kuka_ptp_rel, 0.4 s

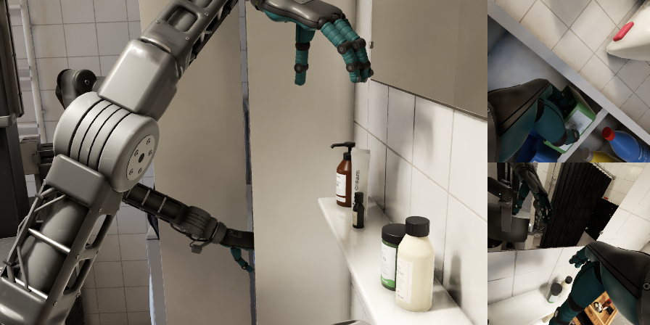R joints 153 1 -120 36 -80 112 -103, 529 -156 1460, 24 0 -97, 48 -87 12, 96, tips 15 -12 123, 21 106 124, 4 106 125, -13 107 122. L joints -30 102 6 109 -143 9 -136, 569 427 869, 42 7 -91, -83 43 -35, 28, tips 15 -25 125, 21 -68 126, 4 -68 125, -12 -69 122. Torso joints 406. Base. Camera 207 -848 1523, 25 94 -25, 96 -26 -4

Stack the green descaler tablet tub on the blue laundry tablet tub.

L: PTP_REL {A1 0.03, A2 -0.02, A3 -0.03, A4 0.03, A5 -0.05, A6 0.02, A7 0.04}
L: GRIP(15.7)
L: SET_thumb({thumb_x -0.1, thumb_y -6.2, thumb_z 0.0})
L: SET_index({index_x 0.0, index_y 6.9, index_z 0.9})
L: SET_middle({middle_x 0.0, middle_y 4.4, middle_z 0.4})
L: SET_ring({ring_x 0.0, ring_y 5.2, ring_z -0.1})
